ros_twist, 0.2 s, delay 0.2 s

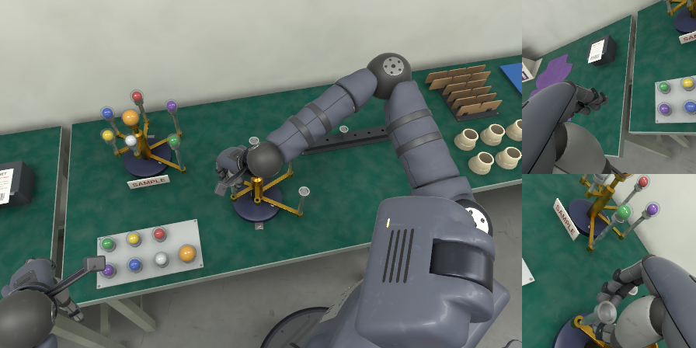R 514 -40 181, 0 0 -100, 100 0 0, 20, tips 15 28 124, 24 62 126, 7 64 125, -10 43 56, -22 41 51. L 474 381 311, 0 0 -100, -100 0 0, 96, tips 15 12 123, 21 -106 124, 4 -106 125, -13 -107 122, -28 -104 102. Base. Camera 98 242 1008, 39 -36 -85, -67 -74 1

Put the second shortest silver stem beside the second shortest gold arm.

right_twist: {linear: {x: 0.008, y: 0.008, z: -0.018}, angular: {x: 0.00, y: 0.00, z: 0.00}}
right_gripper: {position: 0.005}
right_thumb: {thumb_x: 0.000, thumb_y: 0.000, thumb_z: 0.000}
right_index: {index_x: 0.000, index_y: 0.000, index_z: 0.000}
right_middle: {middle_x: 0.000, middle_y: 0.000, middle_z: 0.000}
right_ring: {ring_x: 0.000, ring_y: 0.000, ring_z: 0.000}
right_little: {little_x: 0.000, little_y: 0.000, little_z: 0.000}
left_twist: {linear: {x: 0.000, y: 0.000, z: 0.000}, angular: {x: 0.00, y: 0.00, z: 0.00}}
left_gripper: {position: 0.096}
left_thumb: {thumb_x: 0.000, thumb_y: 0.000, thumb_z: 0.000}
left_index: {index_x: 0.000, index_y: 0.000, index_z: 0.000}
left_middle: {middle_x: 0.000, middle_y: 0.000, middle_z: 0.000}
left_ring: {ring_x: 0.000, ring_y: 0.000, ring_z: 0.000}
left_little: {little_x: 0.000, little_y: 0.000, little_z: 0.000}
cmd_vel: {linear: {x: 0.000, y: 0.000}, angular: {z: 0.00}}
